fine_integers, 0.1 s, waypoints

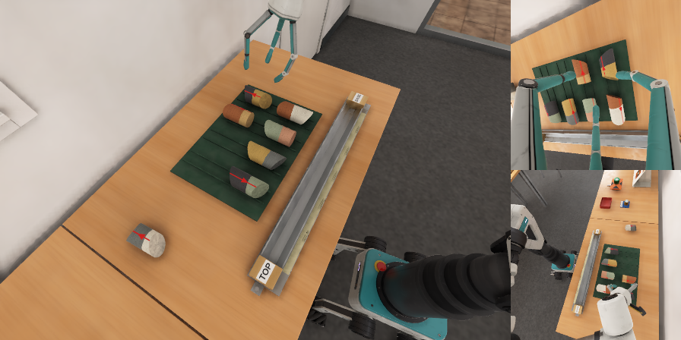R 686 -304 157, 24 20 -95, -75 -58 -31, 90, tips 0 -52 199, 45 26 200, -44 26 200. Base. Camera 473 249 584, 21 -46 -86, -92 -39 -1
68553,-30432,15727,-25564,12509,-1922,9039,0,-5165,19946,4458,2617,19959,-4445,2590,19959,0,0,0

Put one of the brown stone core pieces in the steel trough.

70825,-29302,13321,-26402,8841,-1628,9091,0,-5185,19946,4484,2638,19960,-4418,2600,19943,0,-1,-1
